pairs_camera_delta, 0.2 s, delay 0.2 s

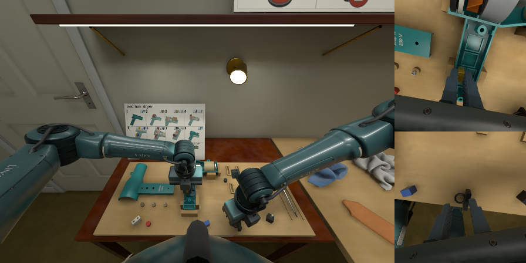R 133 288 434, 0 79 61, 93 -22 29, 30. L -39 227 513, 0 79 61, 100 1 -1, 10. Base. Head 0 38. Camera 1290, 0 -79 -61

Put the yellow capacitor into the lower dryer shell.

R: position x=+0 y=+0 z=+0 rotation rx=-0.1 ry=+0.0 rz=+0.0 | L: position x=+0 y=+1 z=+1 rotation rx=-0.1 ry=+0.0 rz=+0.0 grip=+15
